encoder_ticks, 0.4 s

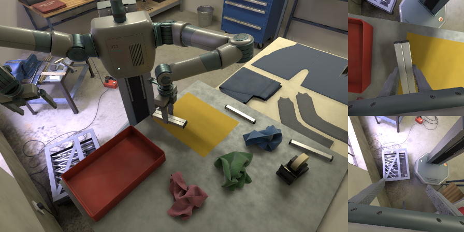R joints -15 120 17 120 -52 94 -145, 350 -440 220, -37 0 -93, 0 100 0, 128. L joints 101 35 -99 129 -85 82 -39, 455 120 85, 0 -1 -100, -74 67 -1, 41. Torso joints 660. Base. Camera 1181 0 887, -67 14 -73, 25 97 -5
1875,3408,2247,3418,1451,3119,396,128,3192,2444,920,3513,1075,2979,1603,41,660,0,0,2048

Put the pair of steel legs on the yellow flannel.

1875,3408,2247,3419,1450,3119,396,128,3195,2507,912,3529,1074,2986,1753,31,660,0,0,2048
